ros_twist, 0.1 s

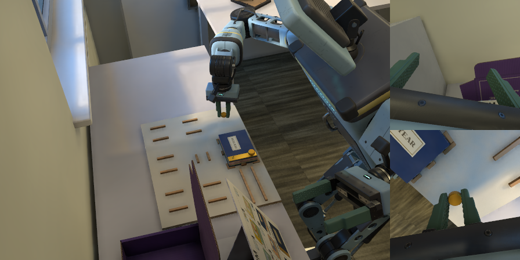R 387 -286 861, -1 -1 -100, 90 -44 0, 21. L 430 464 1247, 99 7 -8, 3 -90 -44, 110. Base. Camera 693 872 1855, -12 -74 -66, -97 23 -8

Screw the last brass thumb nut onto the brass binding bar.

right_twist: {linear: {x: 0.015, y: 0.097, z: -0.006}, angular: {x: -0.06, y: -0.03, z: 1.35}}
right_gripper: {position: 0.000}
left_twist: {linear: {x: 0.000, y: 0.000, z: 0.000}, angular: {x: 0.00, y: 0.00, z: 0.00}}
left_gripper: {position: 0.110}
cmd_vel: {linear: {x: 0.000, y: 0.000}, angular: {z: 0.00}}
